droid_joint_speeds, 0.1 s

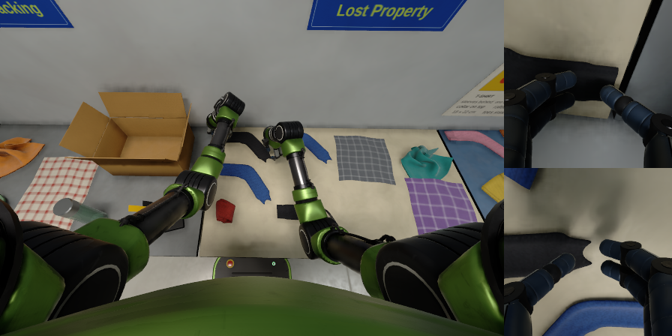R joints -12 11 96 15 -70 153, 580 -88 857, 2 -4 -100, -78 -62 0, 24, tips 0 -21 146, 12 20 146, -12 20 147. L joints -15 33 63 -41 -98 -75, 676 143 856, 16 0 -99, -4 100 -1, 23, tips 0 20 145, 12 -19 147, -12 -20 147. Torso joints 635. Base. Head 0 62. Camera 99 0 1621, 47 0 -88, 0 -100 0

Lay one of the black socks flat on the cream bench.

[-0.12, 0.10, -0.15, -0.07, 0.08, 0.10, 0.81, 0.000, 0.000, 0.000, 0.000, 0.000, 0.000, 0.000, 0.000, 0.000, 0.06, 0.21, -0.43, -0.05, 0.15, 0.04, 0.82, 0.000, 0.000, 0.000, 0.000, 0.000, 0.000, 0.000, 0.000, 0.000, 0.000, 0.000, 0.000, 0.00, 0.00, 0.00]
